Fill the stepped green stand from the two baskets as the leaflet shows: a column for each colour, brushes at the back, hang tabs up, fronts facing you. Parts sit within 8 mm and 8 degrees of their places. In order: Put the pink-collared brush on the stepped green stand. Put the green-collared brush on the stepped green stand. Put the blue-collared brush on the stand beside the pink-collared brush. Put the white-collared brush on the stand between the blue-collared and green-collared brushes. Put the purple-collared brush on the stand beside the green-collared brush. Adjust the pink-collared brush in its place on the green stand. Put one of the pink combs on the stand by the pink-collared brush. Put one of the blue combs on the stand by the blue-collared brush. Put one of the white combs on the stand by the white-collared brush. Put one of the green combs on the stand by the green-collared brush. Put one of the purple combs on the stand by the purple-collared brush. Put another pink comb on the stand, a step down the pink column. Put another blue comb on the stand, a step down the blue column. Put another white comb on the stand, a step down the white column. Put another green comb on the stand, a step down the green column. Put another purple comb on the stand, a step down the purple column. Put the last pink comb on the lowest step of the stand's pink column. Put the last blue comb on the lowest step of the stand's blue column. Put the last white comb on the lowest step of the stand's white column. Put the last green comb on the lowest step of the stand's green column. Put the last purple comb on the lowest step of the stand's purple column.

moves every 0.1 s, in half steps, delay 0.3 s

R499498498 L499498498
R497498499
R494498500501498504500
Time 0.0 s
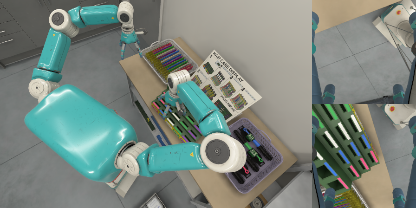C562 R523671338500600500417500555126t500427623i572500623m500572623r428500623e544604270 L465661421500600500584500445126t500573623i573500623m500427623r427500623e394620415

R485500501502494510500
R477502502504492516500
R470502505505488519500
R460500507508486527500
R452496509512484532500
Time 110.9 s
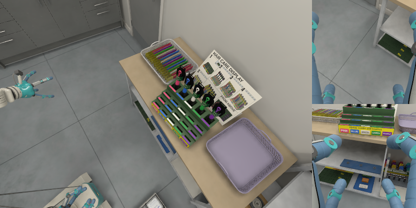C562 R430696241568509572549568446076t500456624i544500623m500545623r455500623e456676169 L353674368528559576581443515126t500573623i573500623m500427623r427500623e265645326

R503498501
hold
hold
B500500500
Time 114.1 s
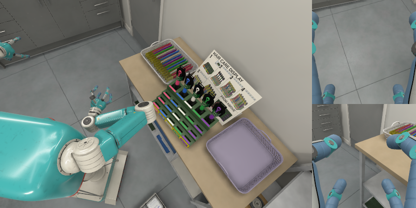C562 R427695372513509599571568485076t500456624i544500623m500545623r455500623e491676330 L291673430478559578557442559126t500573623i573500623m500427623r427500623e244646346

B520508408
B522505403
R502498499 L502498499 B524503402
R502498499 B525500401
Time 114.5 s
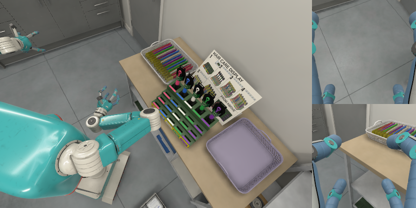C562 R440695370526509596569568475076t500456624i544500623m500545623r455500623e497676319 L314673447489559580564442550126t500573623i573500623m500427623r427500623e256646370

B526497400
L502496499500502500500 B528494403
B529492411
L500498500500500500500 B529489419
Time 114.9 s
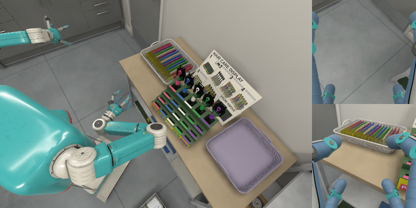C562 R461695361548509587561568459076t500456624i544500623m500545623r455500623e504676298 L356673466509559581574442534126t500573623i573500623m500427623r427500623e281646405

B528487429
B527484442
B526482445
B524480448
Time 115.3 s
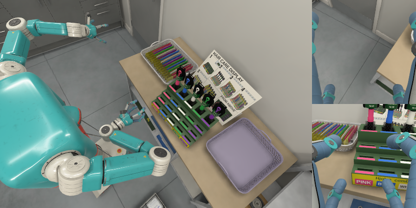C562 R483695343572509568545568443076t500456624i544500623m500545623r455500623e505676270 L415673475533559574581442509126t500573623i573500623m500427623r427500623e325646439

L499498498 B521478450
B519476456
B518474464
B517472469
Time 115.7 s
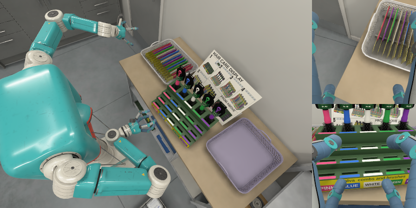C562 R498695328586509550531568434076t500456624i544500623m500545623r455500623e503675252 L461673472549559565581443491126t500573623i573500623m500427623r427500623e366646457

B515470474
L498496501 B514469481
B513467490
R498498501 L496496500 B512466497
